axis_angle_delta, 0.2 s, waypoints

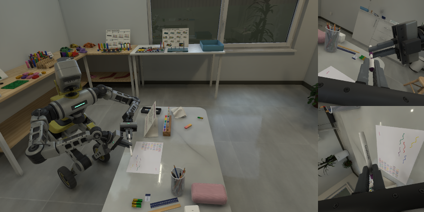R 556 5 198, 47 63 -62, -49 -40 -77, 10. L 507 57 199, 73 -67 -12, -66 -74 15, 10. Base. Camera 1213 -546 919, -53 69 -49, 80 59 -4

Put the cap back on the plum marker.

right position: -0.5 0.6 0.2; rotation: -0.45 -0.88 0.18 0.7; gripper: 0.0
left position: 0.7 -0.6 -0.1; gripper: 0.0
base: 0.0 0.0 0.0
